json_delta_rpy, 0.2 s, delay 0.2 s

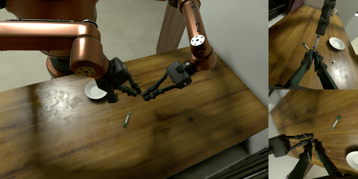R 698 182 910, 0 57 -82, 0 -82 -57, 11. L 699 246 847, 0 -82 -57, -100 0 0, 8. Camera 1020 -5 1447, -50 29 -82, 39 92 9

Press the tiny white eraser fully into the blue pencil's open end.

{"right": {"position": {"x": -0.6, "y": -2.5, "z": 4.4}, "grip": 0.13}, "left": {"grip": 0.00}}
